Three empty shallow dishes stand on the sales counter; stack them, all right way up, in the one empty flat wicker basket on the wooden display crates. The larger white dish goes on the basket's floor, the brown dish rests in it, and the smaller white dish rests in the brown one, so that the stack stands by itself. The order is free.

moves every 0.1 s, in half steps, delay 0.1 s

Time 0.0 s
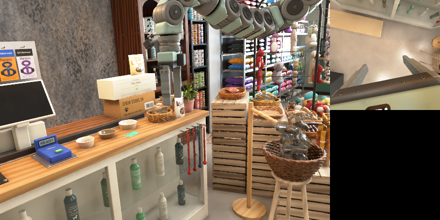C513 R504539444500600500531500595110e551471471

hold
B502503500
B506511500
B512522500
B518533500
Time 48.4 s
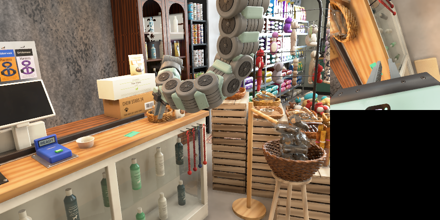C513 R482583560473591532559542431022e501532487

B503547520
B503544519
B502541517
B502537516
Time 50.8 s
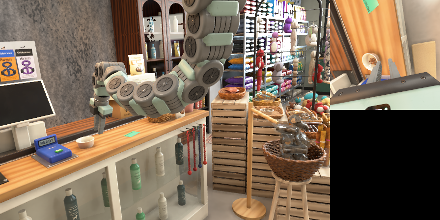C513 R414586525473593526568537437022e461530458

R444534527500500503500
R466536519
R482532510
R493520501
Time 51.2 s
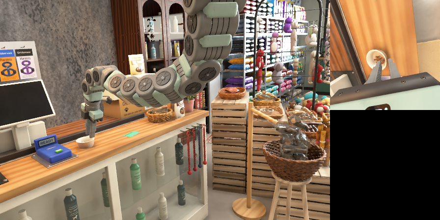C513 R403593530474593526568537437022e461529471

R497506503500500503500
hold
hold
R497512505
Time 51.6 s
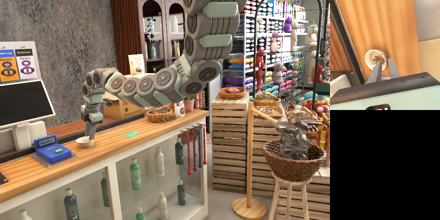C513 R403595530473593525568537437022e461530472

R492526509500500500478
R494530511
R494530505
R494518502
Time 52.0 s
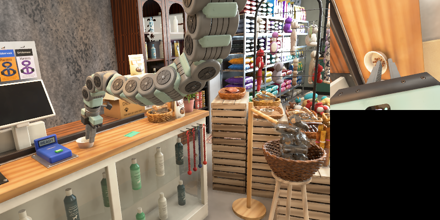C513 R402600532473593525568537437018e462531475

hold
hold
hold
hold
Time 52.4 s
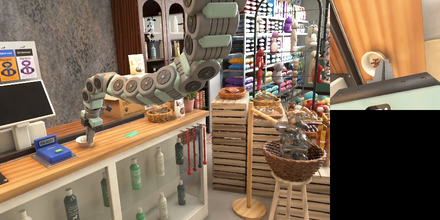C513 R401601533473593525568537437004e462532477

R500498500
R503484497
R505464496
R506442492
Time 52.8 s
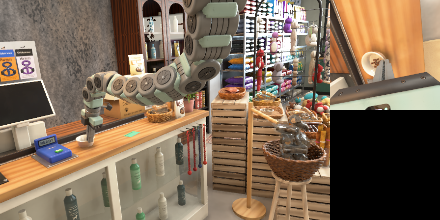C513 R402599532473593525568537437003e462532476

R514426488
R537430476
R562440470
R576462463
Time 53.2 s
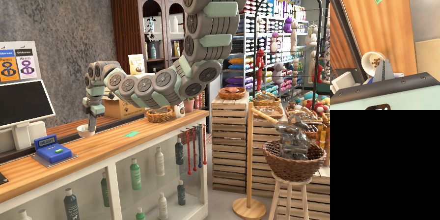C513 R408584529471592525568538437003e461528468

R586480462499500496500e506498434
R592490460e510498441
R591492461
R583492465
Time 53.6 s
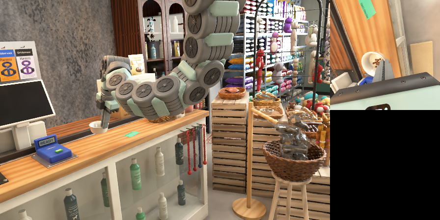C513 R427580520471592525568538437003e462527453

R575494467e508488461
R556494476499502496500e503484470
R537496484e503492485
R520496493
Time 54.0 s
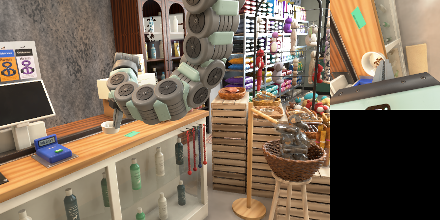C513 R441579514473593525568537437003e465526445

R506498498
hold
hold
hold
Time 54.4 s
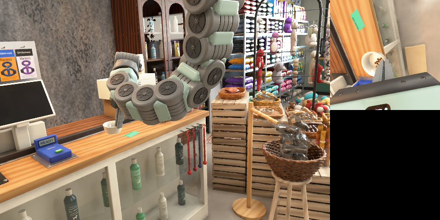C513 R442578514474593525568536437003e465526444

hold
B501497499
B503493497
B505488494
